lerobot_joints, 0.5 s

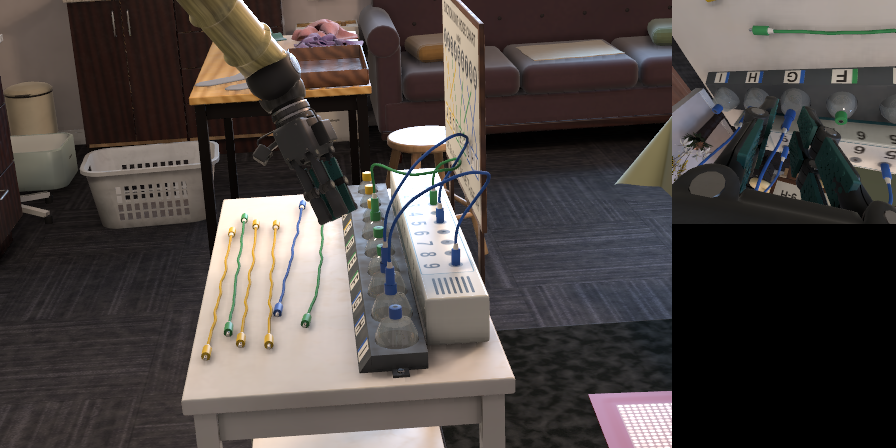R joints 135 12 16 100 -72 -49 99, 821 -276 964, 24 -43 -87, 68 71 -17, 25. Torso joints 622. Base. Camera 303 -1841 1515, 30 90 -33, 94 -33 -6
{"j1.pos": 135.0, "j2.pos": 11.6, "j3.pos": 16.3, "j4.pos": 100.4, "j5.pos": -72.1, "j6.pos": -48.7, "j7.pos": 99.2, "grip.pos": 22, "t1.pos": 622.1, "forward.pos": 0.0, "left.pos": 0.0, "turn_left.pos": 0.0}

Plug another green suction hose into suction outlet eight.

{"j1.pos": 134.3, "j2.pos": 15.9, "j3.pos": 21.7, "j4.pos": 97.6, "j5.pos": -63.4, "j6.pos": -62.2, "j7.pos": 73.2, "grip.pos": 22, "t1.pos": 622.7, "forward.pos": 0.0, "left.pos": 0.0, "turn_left.pos": 0.0}
